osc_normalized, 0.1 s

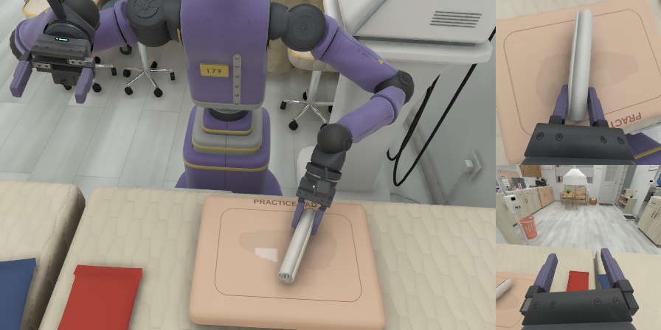R 442 -210 1002, 99 9 -7, 10 -98 15, 68. L 434 184 688, 62 -23 -75, -36 -93 -1, 28. Camera 839 58 1337, -65 1 -76, -4 100 4

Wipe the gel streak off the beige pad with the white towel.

[0.001, 0.002, 0.000, 0.000, 0.000, 0.000, -1.00, -0.001, -0.044, 0.000, 0.000, 0.000, 0.000, 0.47]
